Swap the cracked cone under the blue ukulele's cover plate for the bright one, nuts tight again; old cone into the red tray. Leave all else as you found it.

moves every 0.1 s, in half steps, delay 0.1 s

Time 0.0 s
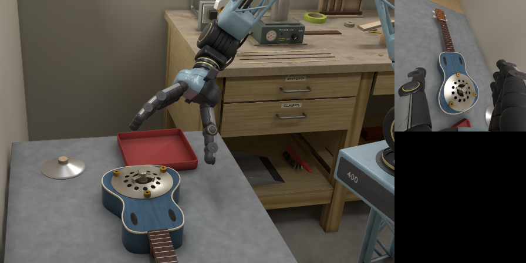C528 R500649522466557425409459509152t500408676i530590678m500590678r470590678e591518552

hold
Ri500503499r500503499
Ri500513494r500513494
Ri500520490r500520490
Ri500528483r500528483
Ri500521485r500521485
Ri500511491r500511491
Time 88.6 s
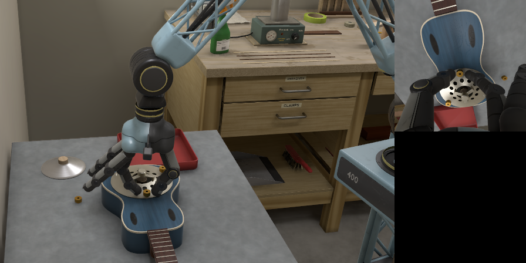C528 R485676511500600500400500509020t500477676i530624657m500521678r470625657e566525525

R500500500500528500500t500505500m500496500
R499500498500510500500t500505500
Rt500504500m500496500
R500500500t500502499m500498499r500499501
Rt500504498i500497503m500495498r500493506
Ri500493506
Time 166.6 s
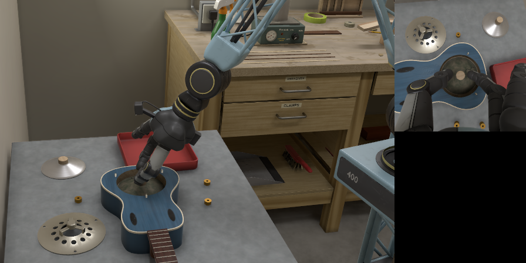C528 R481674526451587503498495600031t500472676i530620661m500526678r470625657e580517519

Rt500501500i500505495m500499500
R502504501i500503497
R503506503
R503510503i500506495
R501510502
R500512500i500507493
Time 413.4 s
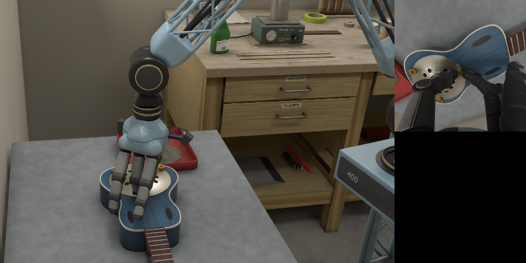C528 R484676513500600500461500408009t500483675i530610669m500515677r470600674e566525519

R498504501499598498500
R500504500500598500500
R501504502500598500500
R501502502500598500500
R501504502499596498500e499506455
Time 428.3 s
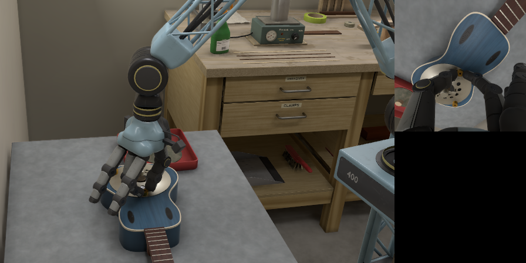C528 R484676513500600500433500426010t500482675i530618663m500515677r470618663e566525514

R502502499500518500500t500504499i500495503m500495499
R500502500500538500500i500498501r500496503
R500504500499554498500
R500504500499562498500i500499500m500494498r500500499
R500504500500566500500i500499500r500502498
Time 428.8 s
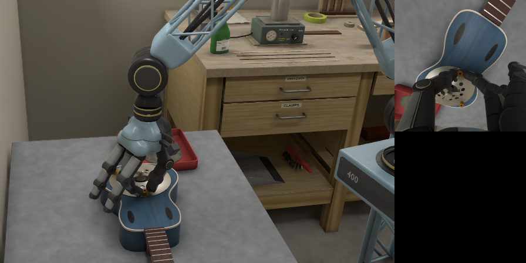C528 R484676513500600500418500443011t500482676i530611668m500516678r470610669e566525511

R500502500500568500500t500505498m500492497r500501499
R500502500500568500500t500506498i500498501m500491497r500498501
R500502500500568500500t500507498i500497502m500490496r500495503
R500502500500568500500i500495503m500489496r500494504
R501502502500566500500t500508497i500494504m500488495r500494503
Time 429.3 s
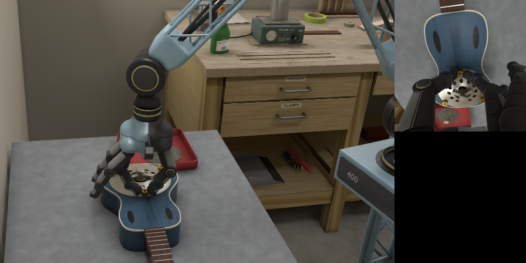C528 R484676513500600500400500499010t500482675i530608669m500516678r470608669e566526505

R501502502500546500500t500509497i500494504m500486495r500494503
R500502500i500494503m500485494r500494503
R500502500500504500500t500510496i500494503r500495503
Ri500495502r500495503
R500500500
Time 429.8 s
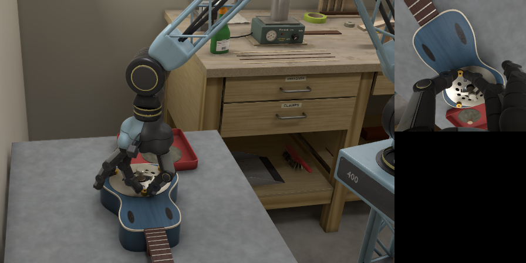C528 R484676513500600500405500531009t500483675i530599674m500515677r470599674e566526501

Ri500497501r500497501
hold
Rt500506498i500501500m500490496r500500499
R500500500t500503499i500506497m500494498r500506497
Ri500510495r500510495
Ri500510495r500511495
Ri500509495r500509495
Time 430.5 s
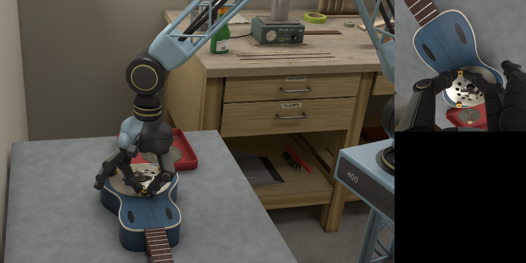C528 R484676513500600500405500531009t500483675i530600673m500516678r470600673e566526501

hold
Rt500502500i500501499m500496499r500501499
Rt500501500i500497502m500499500r500497502
Rt500499500m500501500
Ri500497502r500497502
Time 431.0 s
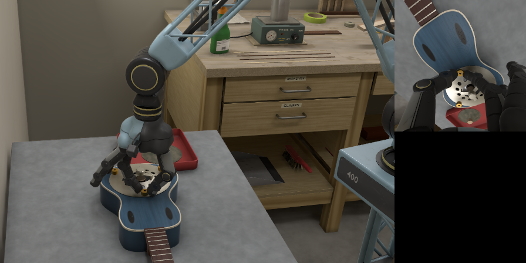C528 R484676513500600500405500531011t500482676i530607670m500516678r470607670e566526501

Rt500499500m500501500
Rt500499500m500501500
Rt500495500m500505500
Rt500492500i500509494m500507500r500509494
Ri500514490m500505500r500514490
Rt500496500i500515490r500515490
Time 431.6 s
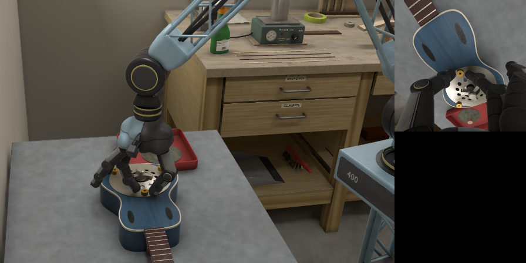C528 R484676513500600500405500531023t500476676i530609669m500522678r470609669e566526501

Rt500499500i500511492r500511492
Ri500507495r500506495
Ri500503497r500503497
Rr500504496
R500498500i500503497
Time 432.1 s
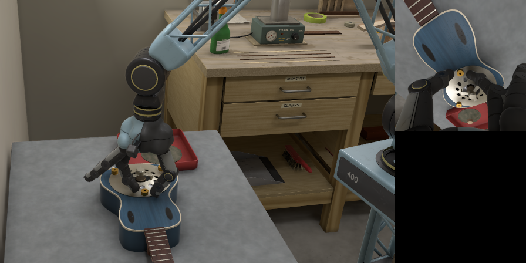C528 R484676513500600500405500531026t500474676i530622660m500524678r470620661e566526501

R500494500i500503497
R501484502
R501468504
R507456521500502500500i500503497
R517452549500506500500
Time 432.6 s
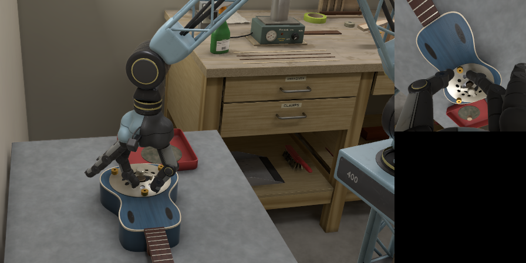C528 R484671513500600500405500531026t500474676i530620661m500524678r470621660e568525502

R525462580500510500500i500503497
R530486600499512498500i500503497
R528508600499510498500
R523526581500508500500i500506494
R516528554500506500500
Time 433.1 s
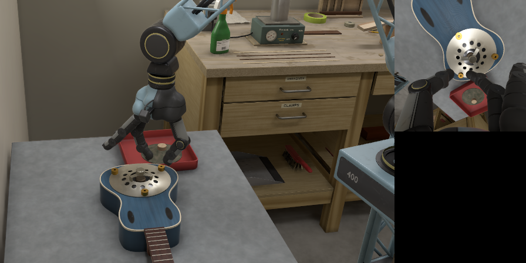C528 R491667535500600500408500539026t500474676i530618663m500524678r470621660e574520510

R508522525
R502512508
hold
Ri500506495
hold
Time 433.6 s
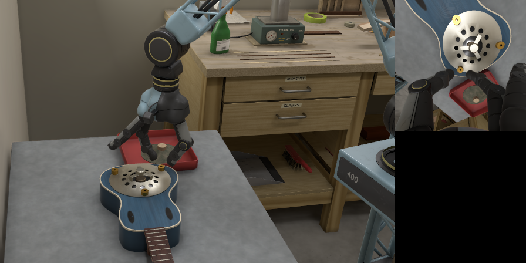C528 R493671539500600499409500541026t500474676i530619662m500524678r470621660e572522512

Ri500504497
Ri500502498
hold
R500502500t500501500m500499500r500504497
R500504500t500504499i500499501m500494498r500502498
R500508500t500501500i500501499m500499500r500503497
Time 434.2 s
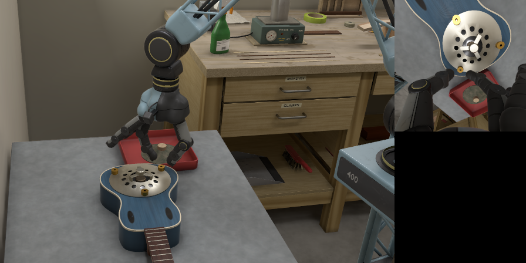C528 R493671540500600500409500541026t500474676i530624657m500524678r470622660e572522512

R500510500t500505498i500498502m500494498r500499500
R500510500t500500501i500501499m500502501r500502499
R500512500t500500501
R500512500m500503501
R500512500t500499500i500502498
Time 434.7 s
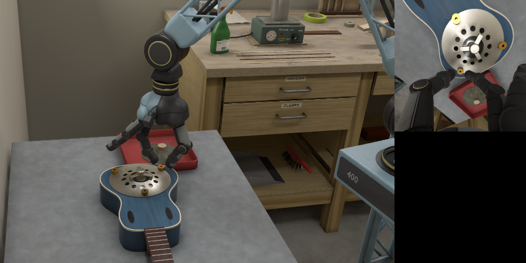C528 R493673539500600500409500541021t500476676i530623658m500521678r470624657e570523512

R500510500i500503497
R500510500
R500510500
R500508500
R500504500
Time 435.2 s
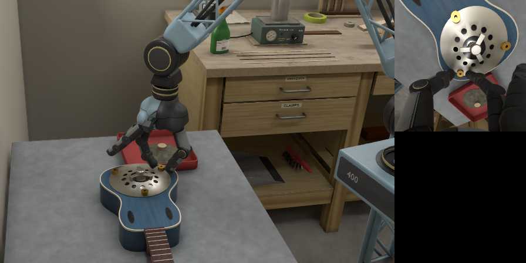C528 R493676539500600500409500541023t500476676i530622659m500522678r470625657e568524512

R500500500
hold
Rm500500501
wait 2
Rm500501501
Rt500503500i500503498m500498500
R500500500t500505500m500495500
Rt500505500
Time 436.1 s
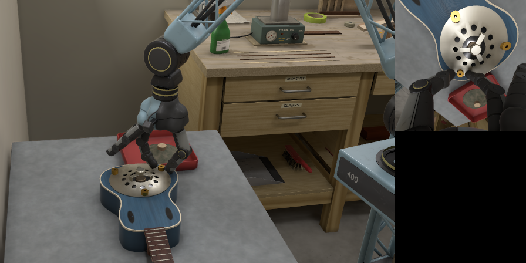C528 R492676540500600500409500541021t500477676i530623658m500521678r470625657e568524512

Rt500505500m500495500
Rt500501499m500498499
Rt500505498i500497503m500493497r500496503
Rt500509496i500493506m500487494r500493506
Rt500511496i500493506m500485494r500493506
Ri500492506m500485494r500492506
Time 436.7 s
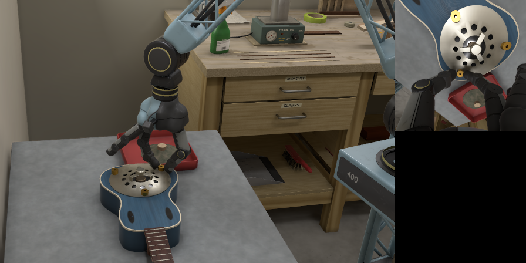C528 R493677540500600500409500541013t500480676i530622659m500516677r470621659e568524513

R500500500i500492506r500492506
Ri500492506r500492506
Ri500492505r500492505
Ri500492505r500492505
Ri500492505r500492505
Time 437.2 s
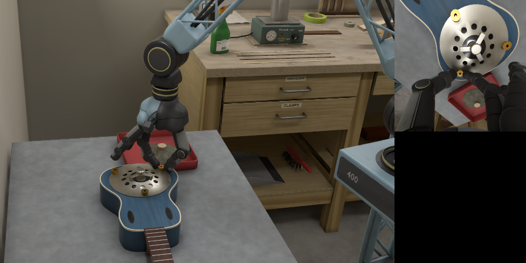C528 R493677540500600500409500540011t500481676i530610668m500515677r470610668e568524513

Rt500506498i500496502m500491497r500496502
R501498498t500501499i500502499m500498499r500502499
R501498496t500499500i500505497m500501500r500505497
hold
Rt500502500i500518486m500498500r500518487
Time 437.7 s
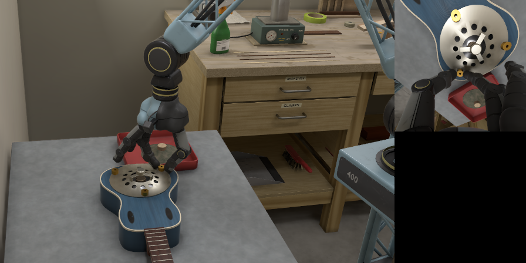C528 R493676540500600500409500541013t500480675i530606671m500517677r470606671e568524512

Rt500505499i500512491m500493498r500512491
Rt500504499i500500499r500500499
Rt500504499i500493505r500492506
R500500500500504500500i500493505m500494498r500492505
R500500500500514500500i500494504r500493505
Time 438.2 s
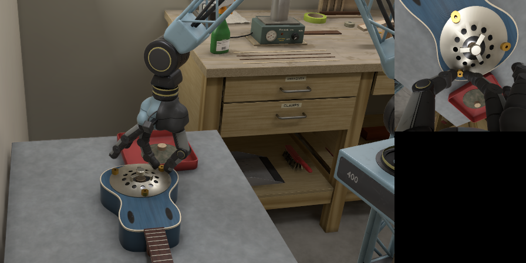C528 R493676539500600500409500541011t500481675i530614665m500516677r470613665e568524512

R500500500500528500500i500493504r500492505
R500500500500540500500t500504499i500493504m500493498r500493504
R500500500500548500500t500505498i500494504m500492497r500492504
R500500500500550500500t500506498i500495503m500490497r500493504
R501502502500550500500t500508497i500494504m500489496r500494503
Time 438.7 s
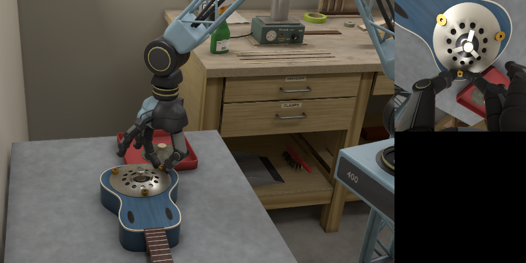C528 R493676539500600500423500564011t500481676i530604671m500515677r470602672e568524510

R500502500500546500500t500509497i500493504m500487495r500495502
R500502500502538499500t500510496i500494503m500486494
R500502500502522499500r500498501
Ri500498501
hold
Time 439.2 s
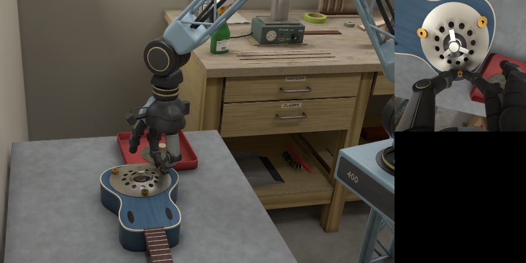C528 R492676539500600501450499587009t500482675i530596676m500515677r470595676e567525505

hold
Rt500506498m500491497
Rt500501499m500498499
Rt500499500m500501500
hold
Rt500499500
Rt500499500m500501500
Rt500496500m500503500
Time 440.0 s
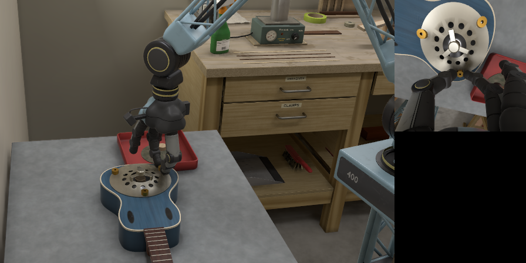C528 R492676539500600501450499587013t500480675i530595676m500517678r470595676e567525505

Rt500494500i500512493m500507500r500513494
Rt500493500i500517491r500520489
Rt500493500i500517490r500522486
Ri500516489
Rt500496501i500513490r500511491
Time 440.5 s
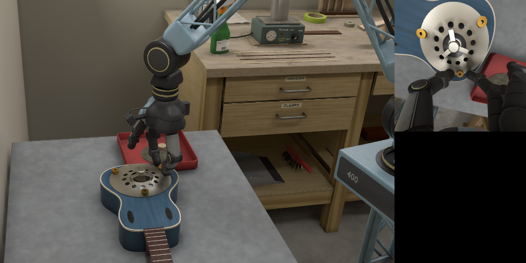C528 R492676539500600501450499587026t500474675i530610668m500523678r470612667e567525505

R502498499i500510492r500507494
R502494499t500499501r500505496
R500486500t500501500
R496472499t500503500r500501499
R481462497498506501500t500503500i500501499
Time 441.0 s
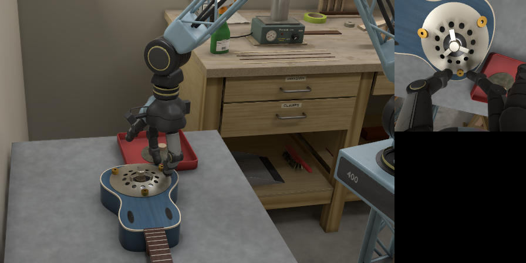C528 R493675539500600501450499587030t500471676i530624658m500524678r470624657e568524505

R447454487498520501500t500503500
R414458479499534498500
R392474472499540498500
R394498474500540500500
R423522481500530500500
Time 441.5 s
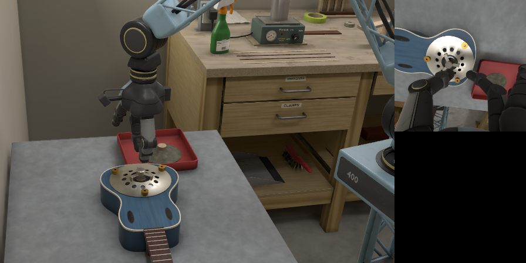C528 R477665536500600500469500595026t500474676i530624657m500524678r470624657e564528500

R453534487500518500500
R480528495
R494516500
R501506502
R501502502501500502500
